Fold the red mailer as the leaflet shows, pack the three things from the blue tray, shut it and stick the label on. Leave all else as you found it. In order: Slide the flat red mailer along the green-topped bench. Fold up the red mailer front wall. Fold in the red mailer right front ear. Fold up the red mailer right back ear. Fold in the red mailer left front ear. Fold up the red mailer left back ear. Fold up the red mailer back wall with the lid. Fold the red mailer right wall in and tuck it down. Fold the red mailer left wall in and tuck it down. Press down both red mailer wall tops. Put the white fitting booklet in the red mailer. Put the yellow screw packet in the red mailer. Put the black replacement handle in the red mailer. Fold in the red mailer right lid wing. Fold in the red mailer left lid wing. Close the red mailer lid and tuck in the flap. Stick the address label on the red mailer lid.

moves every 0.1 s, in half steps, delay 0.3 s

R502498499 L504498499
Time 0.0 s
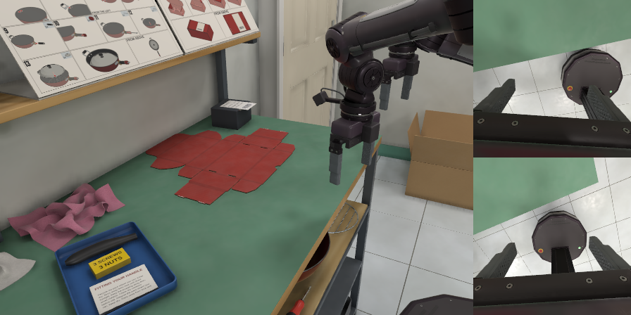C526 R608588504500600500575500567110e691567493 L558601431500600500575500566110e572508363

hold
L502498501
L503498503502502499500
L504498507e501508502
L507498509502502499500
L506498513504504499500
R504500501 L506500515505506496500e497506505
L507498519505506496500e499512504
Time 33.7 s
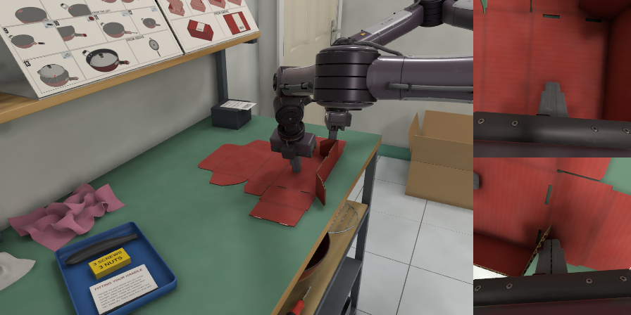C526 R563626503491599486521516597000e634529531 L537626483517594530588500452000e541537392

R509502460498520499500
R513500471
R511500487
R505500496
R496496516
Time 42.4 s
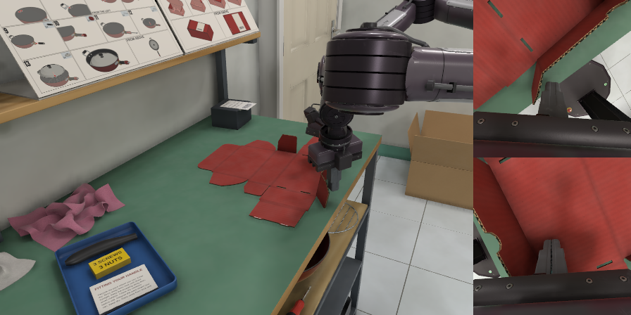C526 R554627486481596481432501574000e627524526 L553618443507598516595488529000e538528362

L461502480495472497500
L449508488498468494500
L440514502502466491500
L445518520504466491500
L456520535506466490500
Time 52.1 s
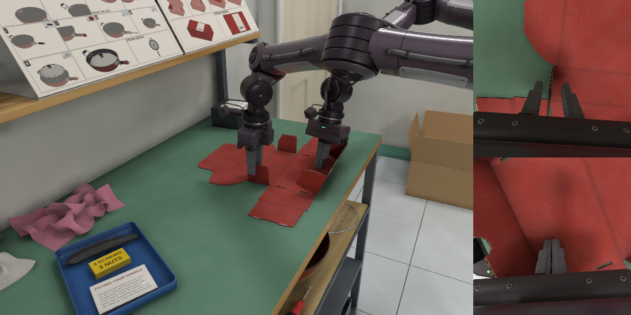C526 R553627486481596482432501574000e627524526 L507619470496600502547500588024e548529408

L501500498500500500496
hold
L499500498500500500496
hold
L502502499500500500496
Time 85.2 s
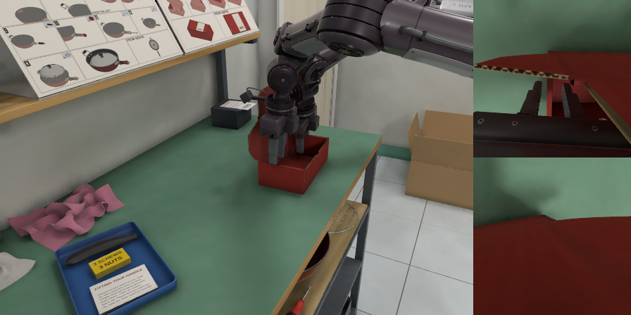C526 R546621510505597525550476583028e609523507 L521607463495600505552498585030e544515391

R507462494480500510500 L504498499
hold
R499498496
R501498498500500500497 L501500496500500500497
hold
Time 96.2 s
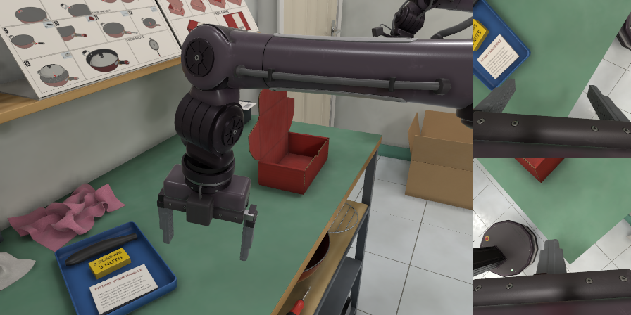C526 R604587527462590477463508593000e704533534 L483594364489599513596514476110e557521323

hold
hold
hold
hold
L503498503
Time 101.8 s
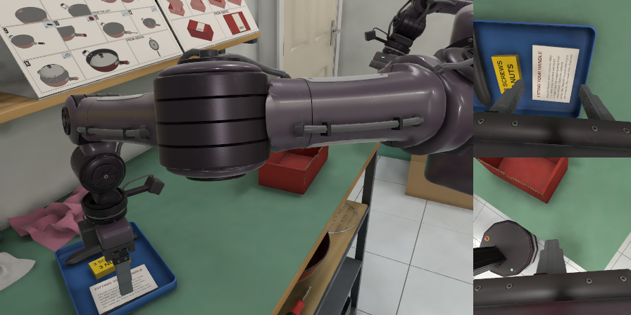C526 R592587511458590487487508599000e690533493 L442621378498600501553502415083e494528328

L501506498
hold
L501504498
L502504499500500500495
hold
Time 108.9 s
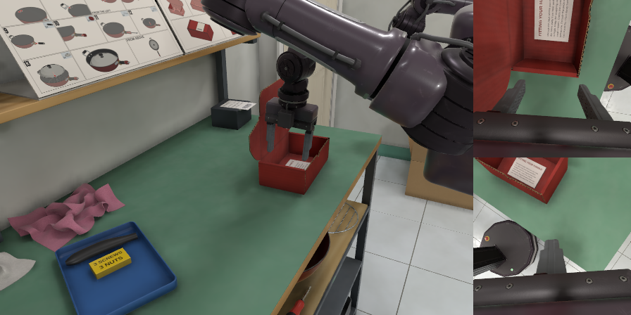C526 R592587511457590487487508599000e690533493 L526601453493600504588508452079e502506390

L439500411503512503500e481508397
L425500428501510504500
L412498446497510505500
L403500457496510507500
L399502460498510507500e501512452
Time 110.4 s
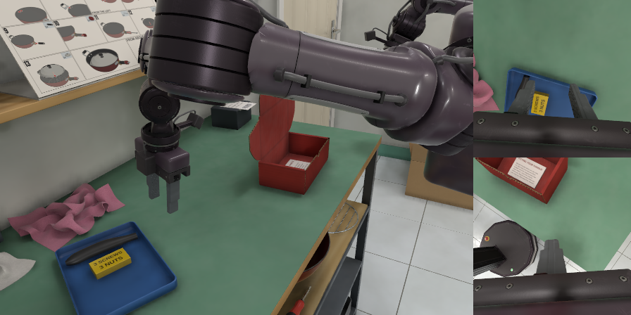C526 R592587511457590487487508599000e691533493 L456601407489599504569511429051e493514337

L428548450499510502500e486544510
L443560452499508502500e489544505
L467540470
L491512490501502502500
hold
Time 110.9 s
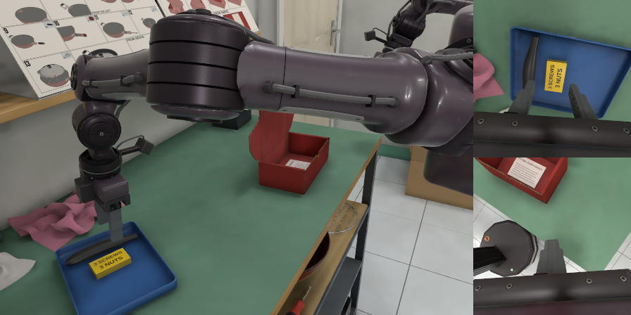C526 R592587511457590487487508599000e691533493 L433609395489599503562509422051e491520341

hold
hold
hold
L509520504497496490500
L514542506495494483500
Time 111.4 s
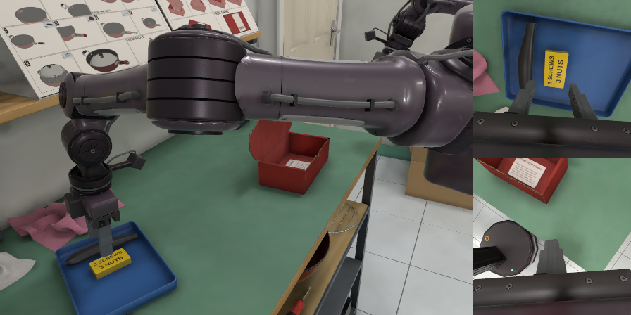C526 R592587511457590487487508599000e691533493 L430613392488599503561510421051e490524341

L512554507496496485500
L510556506497498490500
L506542500
L504522499e498524513
L503506497
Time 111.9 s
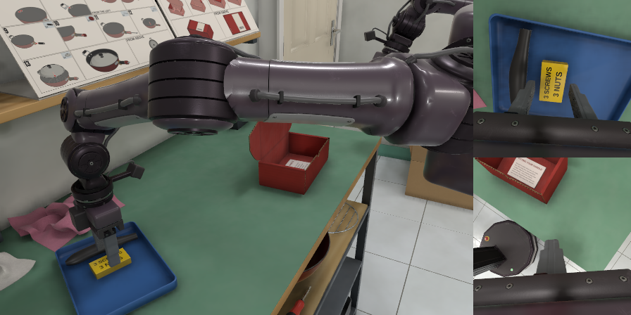C526 R592587511458590487487508599000e691533493 L432624394499600500564500423051e488528350

hold
L501500498500500500500
L500500500500500500495
L502500499500500500500
hold
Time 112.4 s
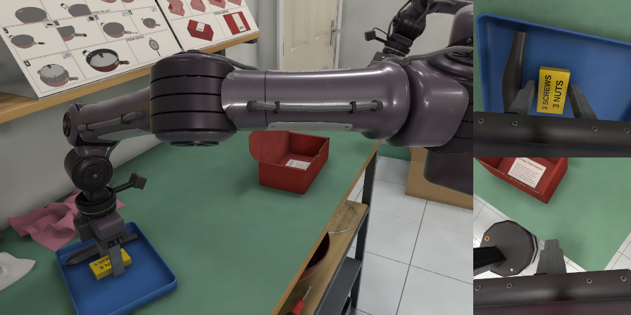C526 R592587511457590487487508599000e691533493 L433627394499600500564500423051e488531350

L502500499500500500495
L501500498500500500495
L501500498500500500495
L501500498500500500495
hold
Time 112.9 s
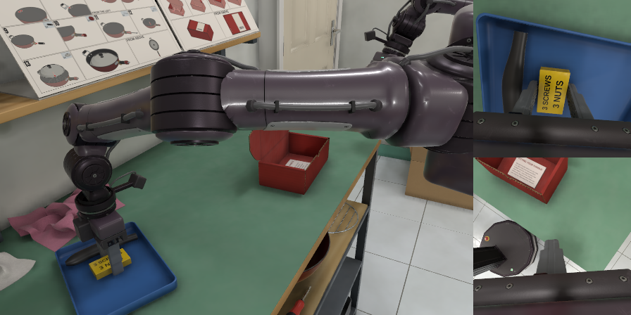C526 R592587511457590487487508599000e691533493 L433627394500600500564500423041e488531351

hold
L501500498500500500495
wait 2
L501488498
L502472499
L507438504
L518410512500498500500
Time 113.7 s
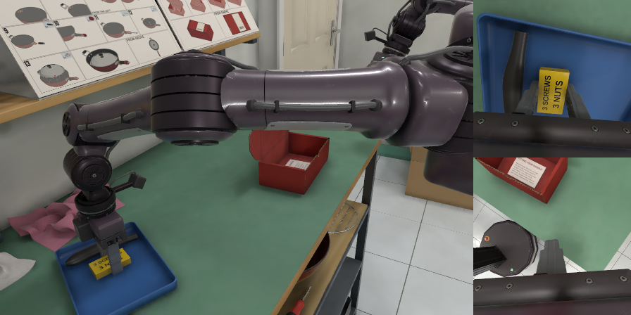C526 R592587511458590487487508599000e691533493 L432626394500600500564500423039e488531351

L536404525501494502500
L555418539501492502500
L570442542502492501500e508468485
L587464542503492503500e509472481
L596482537505490503500e507488475
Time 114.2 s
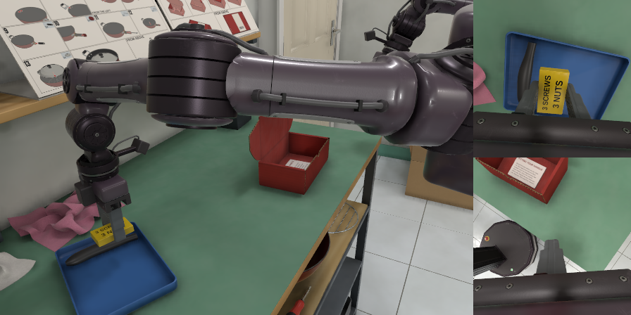C526 R592587511457590487487508599000e691533493 L439606400498600501567502426039e489523346

L601494534505490505500e504502478
L601498534505490505500e502500487
L601498534505490505500e504486499
L602498536505490503500e503480510
L604498535504490501500e500484521
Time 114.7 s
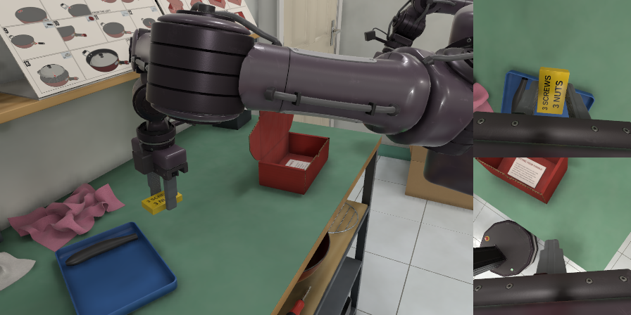C526 R592587511457590487487508599000e691533493 L465601410493600504573508432039e492519339

L601498534504490499500
L601498534504492499500
L602498536502492499500e501470554
L600498538501490498500e504464565
L596500546501490498500e505472576
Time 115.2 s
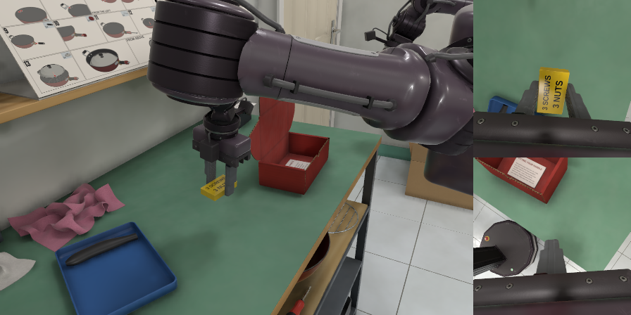C526 R592587511457590487487508599000e690533493 L490600419491599507579512439039e492516342

L588502554501490498500e509482589
L572504571499490496500e515486606
L556506586497490497500
L549508592497492497500
L549508592497492497500
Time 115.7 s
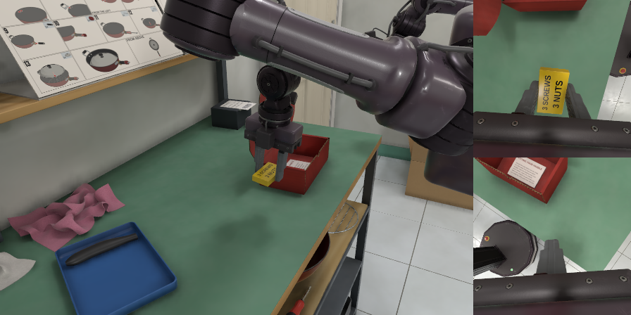C526 R592587511457590487487508599000e690533493 L517601435492599506584511447039e494508367

L547506593499492498500
L545504591e551508592
L543504592e558508587
L539506593500500500500e563516584
L537524585499500498500e564528578
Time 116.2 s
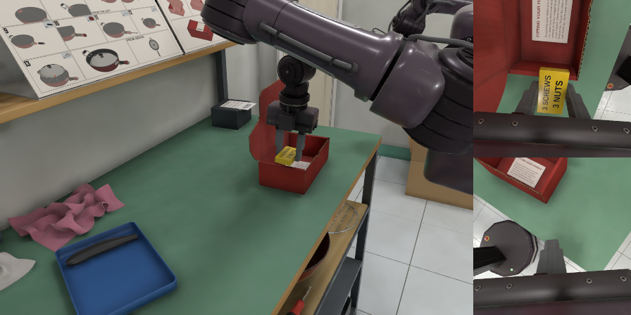C526 R592587511458590487487508599000e691533493 L530603462493600503588507453039e505510396

L531544572501500496500e556538565
L516572541500500494500
L503588510498500494500
L496572495499500496500
L496544495
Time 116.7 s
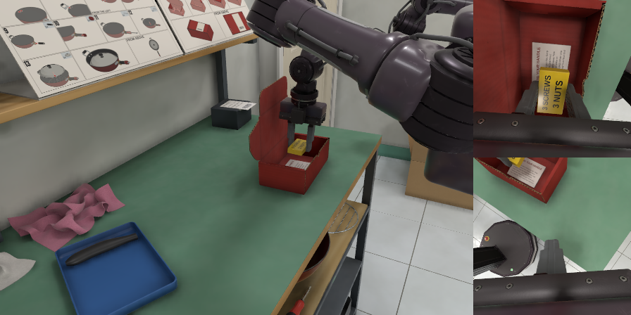C526 R593587511457590487487508599000e690533493 L539613483496600501588504453039e519518415

L499522496
L501512496500500500512
hold
hold
hold
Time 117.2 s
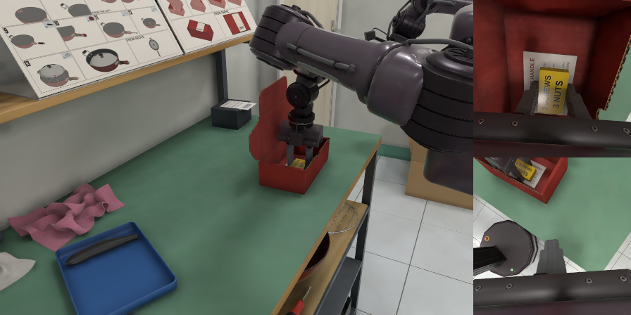C526 R592587511457590487487508599000e691533493 L538626483498600501588502453039e519526417

hold
hold
hold
hold
L501454496503500503500
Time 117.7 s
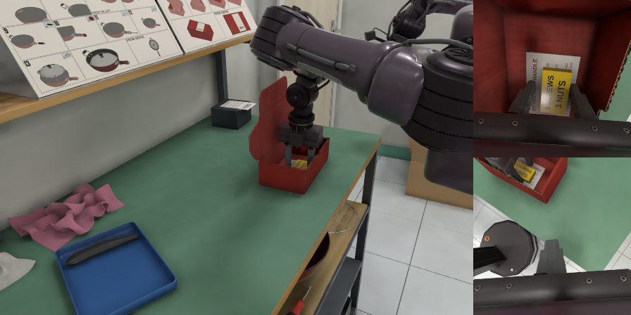C526 R592587511457590487487508599000e690533493 L538626483498600501588502453051e519526417

L500408494504500505500
L496394485504500507500
L489406468e491432467
L474438437501500504500e471440448
L462472411e447466432
L459488399e440482421
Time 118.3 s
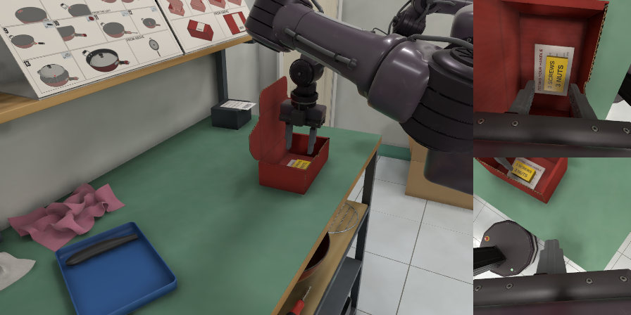C526 R593587511457590487487508599000e691533493 L537605480494600503588507453051e516513411

L458490397499500498491e443488416
L457492398500504500500e451492414
L455492400501506502500e455494409
L453496401501510502500e463498405
L450500404501512502500e470500400
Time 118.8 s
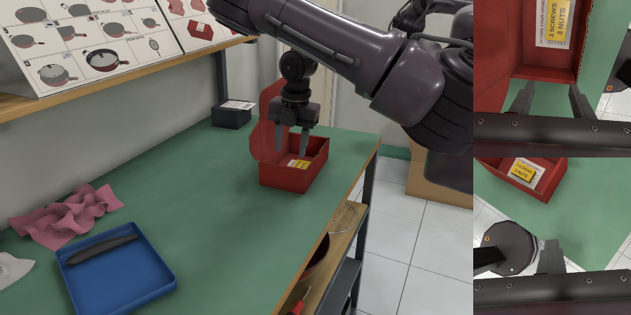C526 R592587511457590487487508599000e690533493 L527601457493600504588508453051e504507393

L441500411501512504500
L430498420501514504500
L415500443499514502500
L400502464497512503500
L395502476497510503500e498508465
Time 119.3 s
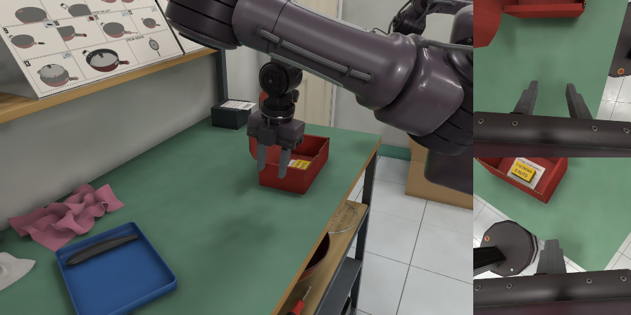C526 R592587511457590487487508599000e691533493 L511600429491599507581511443042e493508359

L394500478497510503500e501504473
L394498478497510505500e499508482
L395498476497512505500e499506490
L395500476499512502500e499502496
L393500476499510502500
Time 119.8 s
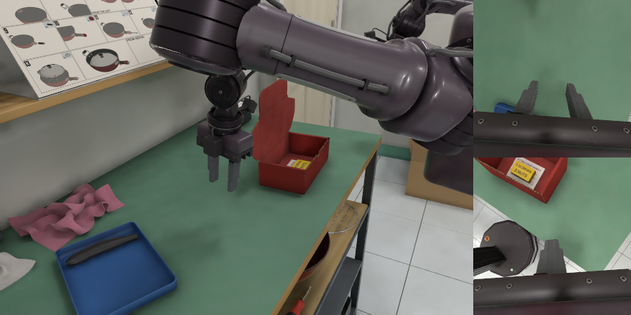C526 R592587511457590487487508599000e691533493 L482601422490599505575511434042e493511347

L394500478499510502500
L396500478496512501500
L396498478496512501500e492516531
L398500477498512501500e491522536
L403514473499512502500e490528538
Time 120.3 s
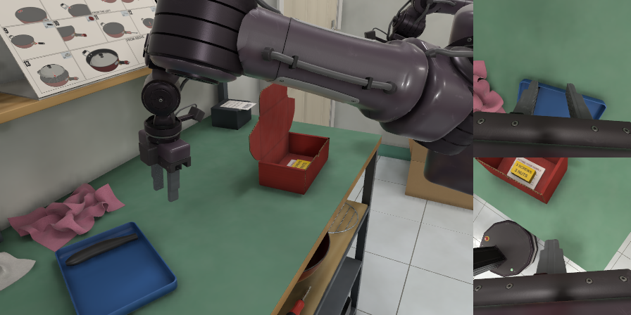C526 R592587511457590487487508599000e691533493 L456601416489599504568510427042e492512347

L408528468499512502500e490536538
L420550460501510502500e488548532
L437562460501510504500e490552522
L465540472e493536512
L491512490
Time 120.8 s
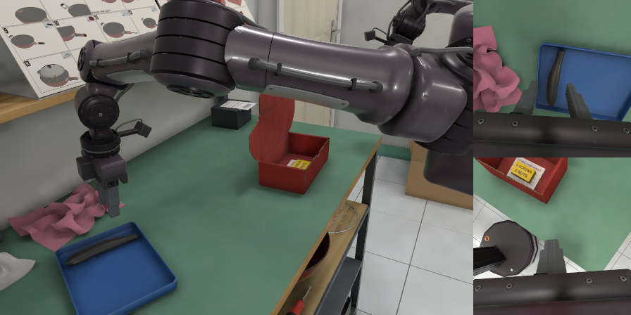C526 R592587511457590487487508599000e691533493 L429605409490599504559509420042e490518356

hold
hold
hold
hold
hold
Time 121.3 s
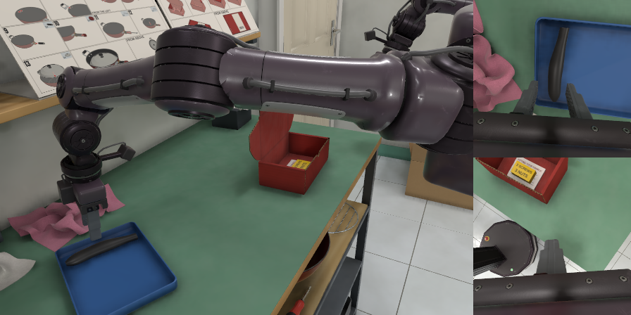C526 R592587511457590487487508599000e691533493 L422613404488599504556510418042e488525357

L502500499
hold
hold
hold
L511520501495500491500
L518542503493498481500
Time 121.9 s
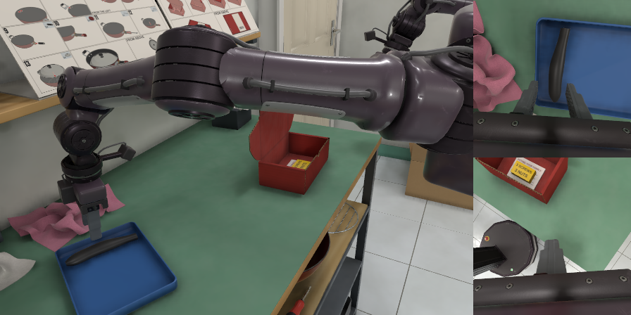C526 R592587511458590487487508599000e691533493 L422613404488599504556510418042e488525358

L514554506495498483500
L509554504497500490500
L508542498
L505522496500500500500
L503508495
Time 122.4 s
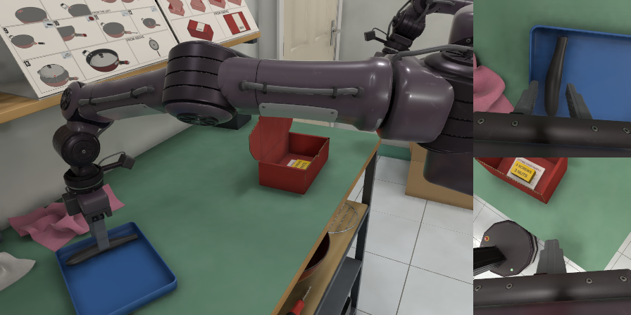C526 R592587511458590487487508599000e691533493 L424624406500600500557500418042e489533371

hold
hold
L503502497500500500495
hold
hold
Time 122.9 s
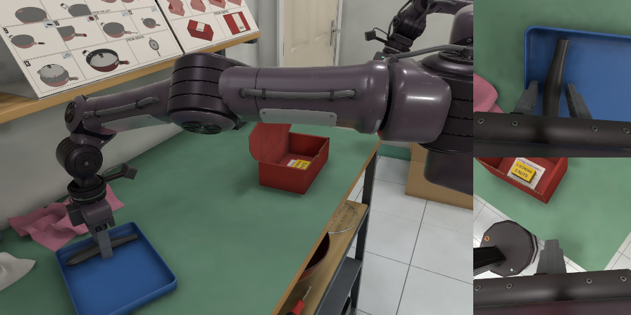C526 R592587511457590487487508599000e691533493 L424627406500600500557500418042e489535372

L504502499500500500495
hold
L504500499500500500495
hold
L503500497500500500495
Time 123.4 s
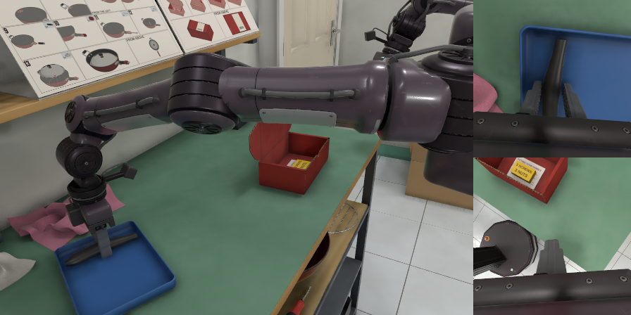C526 R592587511457590487487508599000e691533493 L424627406500600500557500418031e489535372

hold
L503500497500500500495
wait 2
L503490497
L504472499
L509436504
L519408507501498502500
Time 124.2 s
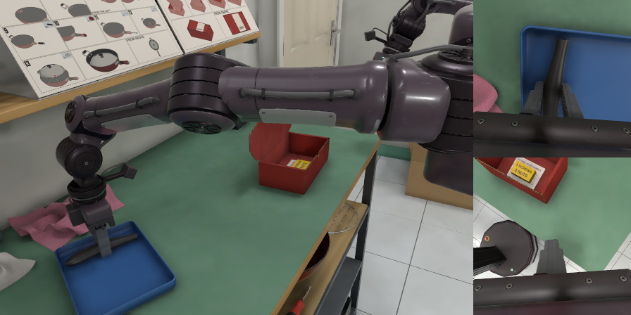C526 R592587511457590487487508599000e691533493 L425627406500600500557500418026e489535372

L539404520501494502500
L561418531500490500500
L580442531502490499500
L591466528502488501500e502476449
L600482524503488503500e504482449
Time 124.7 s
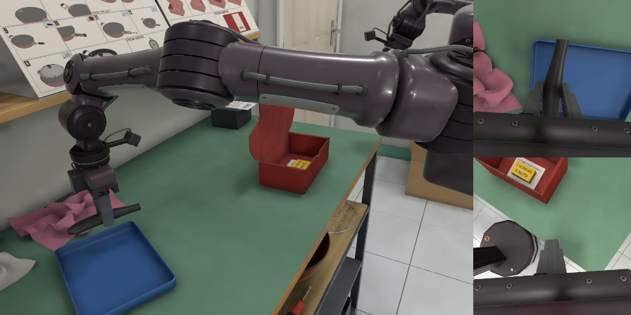C526 R592587511457590487487508599000e691533493 L432606410499600500561501421026e489522363

L605492520503490503500e506482457
L607498518505490503500e505488465
L607500518505488503500e503496474
L607500519505488503500e504492491
L605498520504488501500e504484501
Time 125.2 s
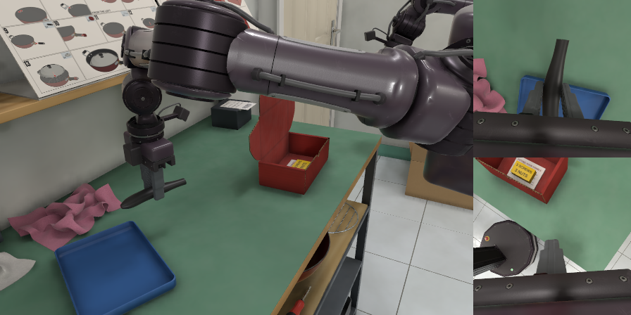C526 R592587511457590487487508599000e691533493 L456601417495600503568505427026e490518350

L607496519504488499500e503486510
L607498518504490499500e501494516
L605498518504490499500e501492525
L605498520504488499500e505480538
L605498524504488501500e508470552
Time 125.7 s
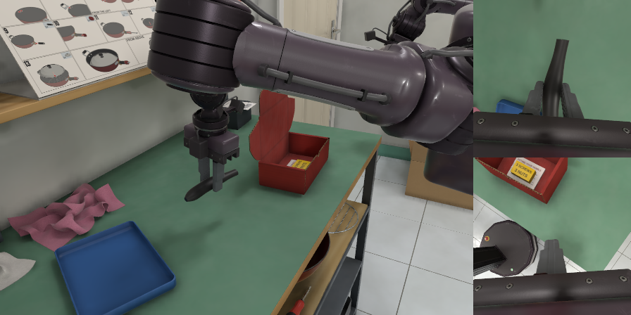C526 R592587511458590487487508599000e691533493 L488601423492599506576510436026e491514347

L600500530502488499500e508474566
L582502554499488498500e509484589
L566506577497488497500e517490612
L555508590497488497500e527496617
L549508592497490497500e533504609
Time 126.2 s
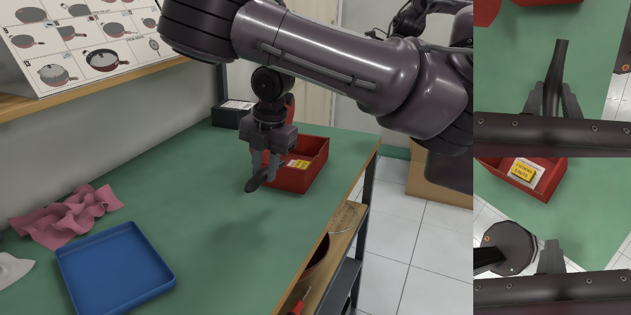C526 R592587511457590487487508599000e690533493 L514601433491599507583512445026e493508363

L548506590497492497500e540508603
L547506591499492498500e546510597
L543506594e553514591
L541506594e560516587
L539510593e565520581
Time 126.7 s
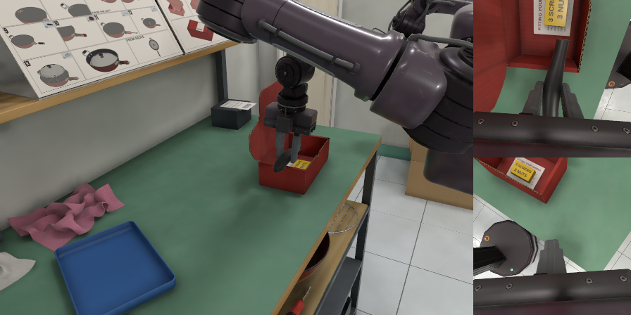C526 R592587511458590487487508599000e690533493 L527603456493600503588507452026e501508388

L537524585499500498500e567530576
L524556554498500494500e545546556
L508582521498500492500
L499572502498500494500
L497544497
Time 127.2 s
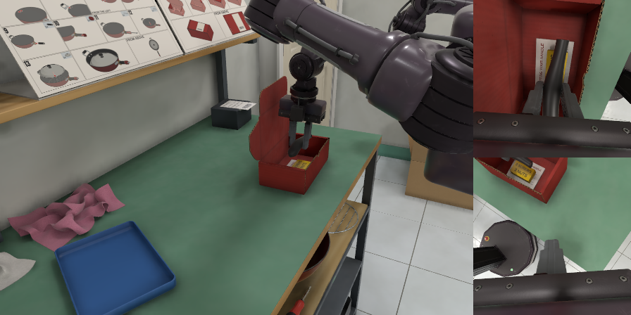C526 R593587511457590487487508599000e690533493 L538610482495600501588505453026e519516414

L499520496502500499500
L501510496502500499512
hold
hold
hold
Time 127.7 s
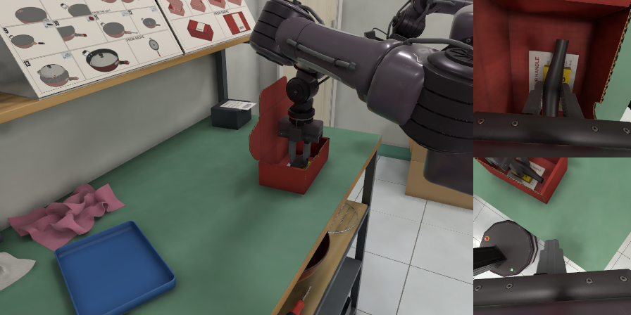C526 R592587511457590487487508599000e691533493 L538622483498600501588502453026e519524416

hold
hold
hold
hold
L503458495501500504500
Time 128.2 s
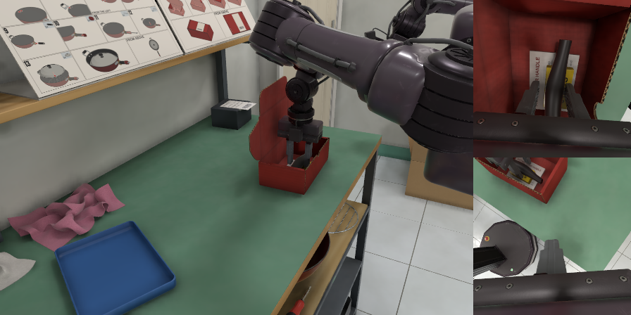C526 R592587511457590487487508599000e690533493 L538622483498600501588502453038e519524416

L500416492502500508500
L490406474504500507500
L482422451504500505500e475438455
L469450426e460448441
L462476409e447470430
L460490401e445484424
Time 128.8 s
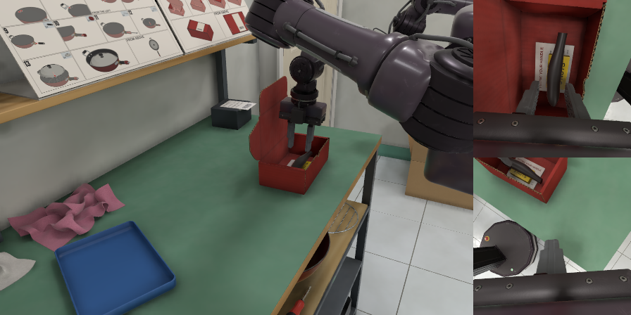C526 R593587511457590487487508599000e691533493 L536605478494600504588507453038e515512409

L458490404499500498462
L453484409505496495500
L449478415512490490500
L442474421517484487500
L439472424520482484500e466520352
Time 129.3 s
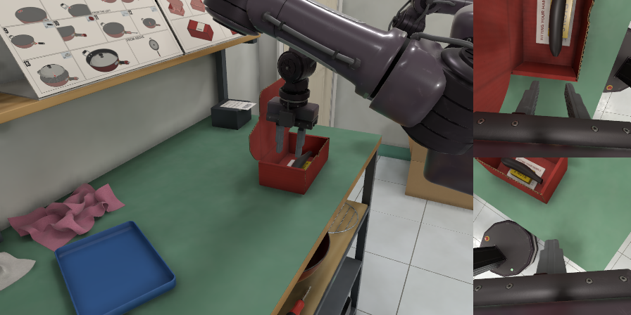C526 R592587511457590487487508599000e691533493 L525600453495600505589507455038e500507385

L437472424520482484500e482528347
L437472426520482484500e495542350
L437472426520482484500e511552356
L437472426520482484500e524560366
L437472426521482486500e536566379
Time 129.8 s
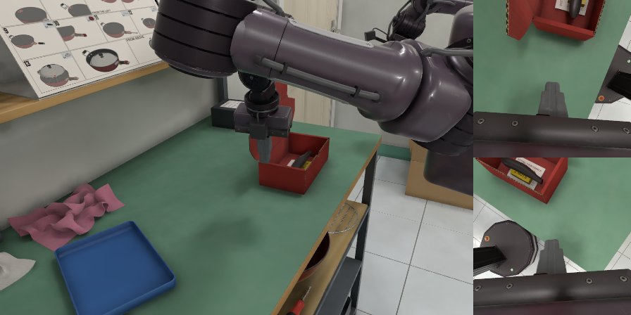C526 R592587511457590487487508599000e691533493 L510593434505597522595502469000e492511351

L441472431521484486500
L465484458512490490500
L488496487
hold
hold
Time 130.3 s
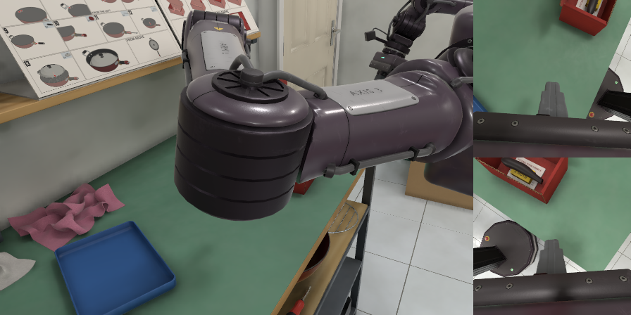C526 R592587511457590487487508599000e690533493 L494586416514589543598493484000e500528315

hold
L503498495
B500497503
B499488510
L502498501 B498476521
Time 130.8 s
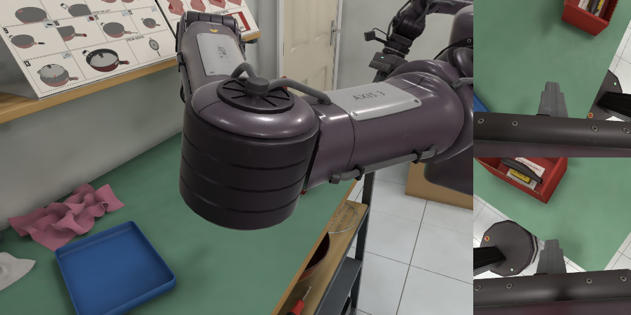C526 R592587511458590487487508599000e690533493 L493586415514590542598492484000e501530314

B497463531
B496453539
B496446545
B496443548
B497443549
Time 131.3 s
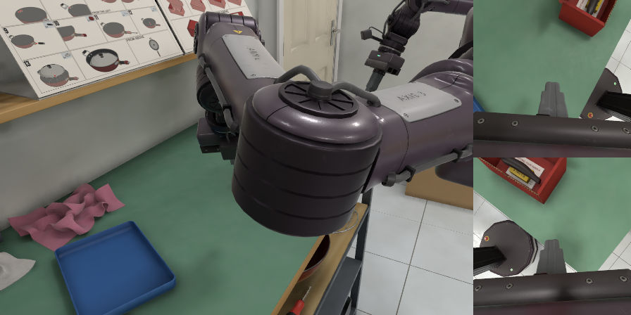C526 R592586516459590485480507598000e691533503 L500586414511589543599492491000e512530313

B497445547
B497450543
B497458536
B497469527
B498481517
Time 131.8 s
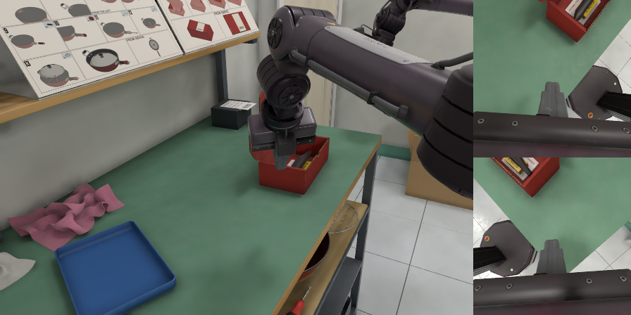C526 R591587533462590476461508592000e690533542 L521586415502590544599492511000e555530319

B499493506
hold
hold
hold
hold
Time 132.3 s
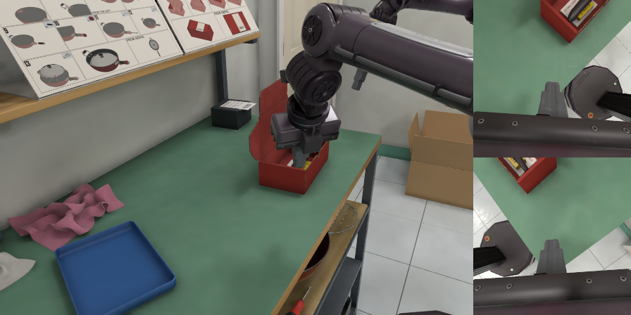C526 R590587538464590474456508589000e688533552 L527586415499590544598493516000e567530321

hold
hold
hold
hold
R470506498498486507500 L505510526504514501540
